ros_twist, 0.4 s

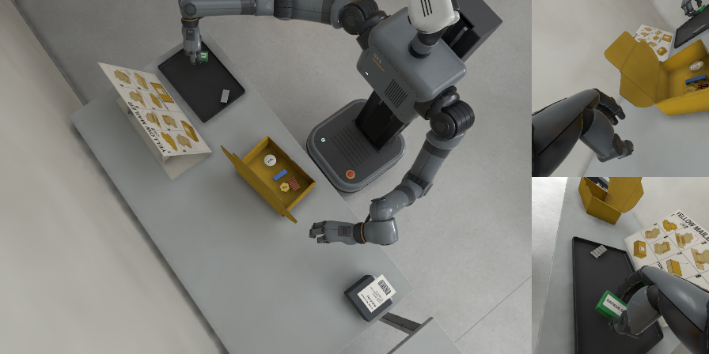R 523 -593 63, 1 -1 -100, 62 78 0, 33, tips 16 20 124, 26 69 125, 6 69 124, -13 41 59. L 576 269 195, 35 -9 -93, -68 66 -32, 40, tips 17 -19 123, 26 -75 125, 6 -75 125, -13 -40 67. Base. Camera 792 248 1511, -13 -18 -97, -81 58 0

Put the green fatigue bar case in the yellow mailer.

right_twist: {linear: {x: 0.033, y: 0.225, z: 0.058}, angular: {x: 0.01, y: 0.01, z: 0.26}}
right_gripper: {position: 0.018}
right_thumb: {thumb_x: 0.000, thumb_y: 0.000, thumb_z: 0.000}
right_index: {index_x: 0.000, index_y: 0.000, index_z: 0.000}
right_middle: {middle_x: 0.000, middle_y: 0.000, middle_z: 0.000}
right_ring: {ring_x: 0.000, ring_y: 0.002, ring_z: -0.004}
left_twist: {linear: {x: 0.000, y: 0.000, z: 0.000}, angular: {x: 0.00, y: 0.00, z: 0.00}}
left_gripper: {position: 0.040}
left_thumb: {thumb_x: 0.000, thumb_y: 0.000, thumb_z: 0.000}
left_index: {index_x: 0.000, index_y: 0.000, index_z: 0.000}
left_middle: {middle_x: 0.000, middle_y: 0.000, middle_z: 0.000}
left_ring: {ring_x: 0.000, ring_y: 0.000, ring_z: 0.000}
cmd_vel: {linear: {x: 0.000, y: 0.000}, angular: {z: 0.000}}
